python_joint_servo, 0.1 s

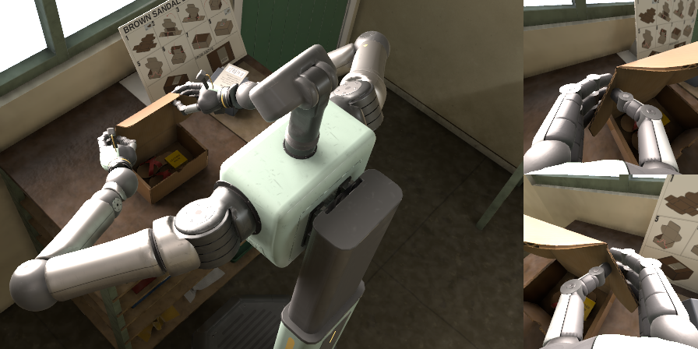R joints 54 64 -89 126 7 -35 159, 574 -131 1023, 79 44 -42, 49 -87 0, 0, tips 0 -7 144, 23 6 146, 0 9 147, -23 12 148. L joints 64 58 -99 124 9 -36 162, 580 90 1024, 77 -49 -41, -54 -84 0, 0, tips 0 8 144, 23 -6 146, 0 -8 147, -23 -10 147. Torso joints 811. Base. Camera -338 644 2348, 35 -47 -81, -73 -68 8
right.servo_j([0.946, 1.120, -1.545, 2.200, 0.124, -0.617, 2.775])
right.gripper.move(0.000)
right.move_thumb(0.000, -0.007, 0.144)
right.move_index(0.023, 0.006, 0.146)
right.move_middle(0.000, 0.009, 0.147)
right.move_ring(-0.023, 0.012, 0.148)
left.servo_j([1.123, 1.018, -1.732, 2.160, 0.153, -0.625, 2.821])
left.gripper.move(0.000)
left.move_thumb(0.000, 0.008, 0.144)
left.move_index(0.023, -0.006, 0.146)
left.move_middle(0.000, -0.008, 0.147)
left.move_ring(-0.023, -0.010, 0.147)
torso.move(0.811)
base.move(0.000, 0.000, 0.000)

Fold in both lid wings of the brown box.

right.servo_j([0.898, 1.051, -1.548, 2.230, 0.262, -0.814, 2.706])
right.move_thumb(0.000, 0.006, 0.138)
right.move_index(0.023, -0.001, 0.143)
right.move_middle(0.000, 0.000, 0.142)
right.move_ring(-0.023, -0.001, 0.142)
left.servo_j([1.091, 0.951, -1.758, 2.189, 0.306, -0.830, 2.769])
left.move_thumb(0.000, -0.004, 0.138)
left.move_index(0.023, 0.000, 0.143)
left.move_middle(0.000, 0.001, 0.143)
left.move_ring(-0.023, 0.003, 0.142)
